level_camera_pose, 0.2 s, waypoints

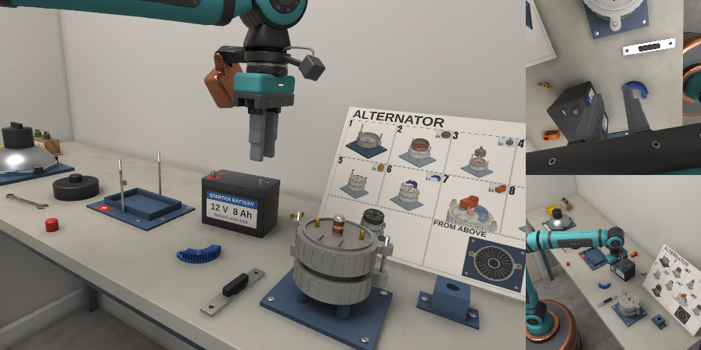R 6 116 523, 0 100 0, -51 0 -86, 26. Base. Camera 318, 2 29 96, 100 -5 0
R502529381500600500449500414026 B500500500

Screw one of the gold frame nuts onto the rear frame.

R489531392500600501449500414026
